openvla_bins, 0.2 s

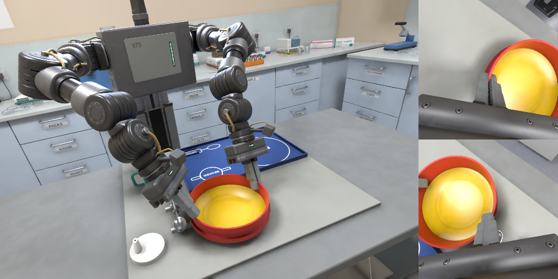R -36 164 549, 60 77 21, -28 45 -85, 0. L 127 122 650, 27 96 -3, -82 21 -53, 4. Base. Camera 466, -11 -89 -45

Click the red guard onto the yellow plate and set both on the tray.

125 107 118 128 128 128 1 128 114 123 128 130 129 0 128 128 128
